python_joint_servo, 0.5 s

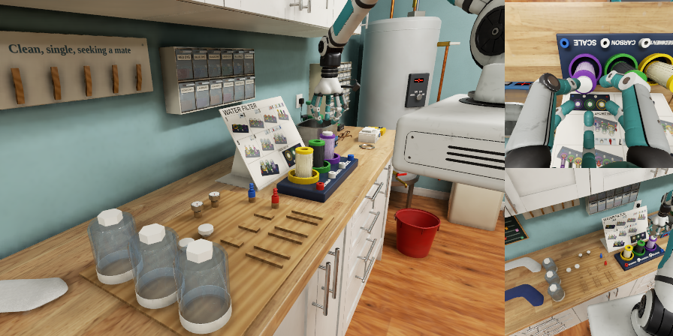R joints 34 51 71 0 58 -82, 611 -375 202, 0 0 -100, 68 73 0, 54, tips 0 -35 147, 38 -12 147, 22 31 147, -19 27 146, -32 -10 146. Torso joints 889. Base. Camera 20 645 416, 66 -68 -33, -72 -69 -3
arm.servo_j([0.599, 0.896, 1.234, 0.004, 1.006, -1.423])
arm.gripper.move(0.054)
arm.move_thumb(0.000, -0.035, 0.147)
arm.move_index(0.038, -0.012, 0.147)
arm.move_middle(0.022, 0.031, 0.147)
arm.move_ring(-0.019, 0.027, 0.146)
arm.move_little(-0.032, -0.010, 0.146)
torso.move(0.889)
base.move(0.000, 0.000, 0.000)

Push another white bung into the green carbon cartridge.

arm.servo_j([0.459, 0.734, 1.507, 0.004, 0.902, -1.259])
arm.gripper.move(0.052)
arm.move_thumb(0.000, -0.034, 0.147)
arm.move_index(0.032, -0.010, 0.147)
arm.move_middle(0.020, 0.027, 0.147)
arm.move_ring(-0.020, 0.027, 0.146)
